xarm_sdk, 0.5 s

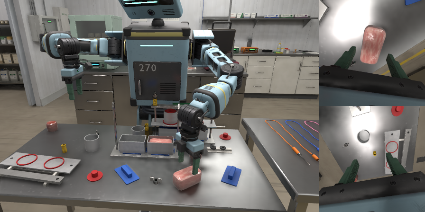R 371 -340 308, 0 0 -100, 100 0 0, 69. L 550 159 88, 0 0 -100, 82 57 0, 78. Base. Camera 1234 103 587, -93 -7 -35, -8 100 0
right.set_servo_cartesian([371.3, -340.3, 307.7, -179.9, 0.1, 90.2])
right.set_gripper_position(537)
left.set_servo_cartesian([550.0, 158.7, 88.1, -179.8, 0.0, 124.8])
left.set_gripper_position(603)
base.move(0.0, 0.0, 0.0)

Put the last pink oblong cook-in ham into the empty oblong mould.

right.set_servo_cartesian([371.3, -340.2, 307.3, -179.9, 0.1, 90.2])
left.set_servo_cartesian([548.3, 158.9, 64.0, -180.1, -0.3, 125.3])
base.move(-0.1, 0.1, 0.0)
